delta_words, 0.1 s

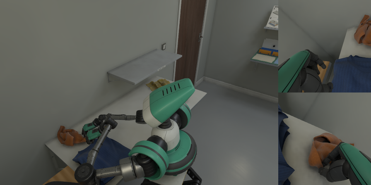R -454 1152 1173, -28 96 -8, -93 -29 -25, 0, tips 16 39 124, 16 54 126, 6 44 72, -10 40 64, -21 39 58. L -320 949 914, -17 99 -1, 99 17 4, 25, tips 14 -19 124, 15 -74 125, 6 -43 74, -10 -40 66, -21 -39 59. Base. Camera 1170, -1 53 85, 100 2 0

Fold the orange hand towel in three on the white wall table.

R right 1 down 7 tipaway 0t503526488i505471485m500500496r500500496l501501496 L left 1 down 1 tipaway 0 close 1t500500500i500500500m500500500r500500501l500500501 B500500500
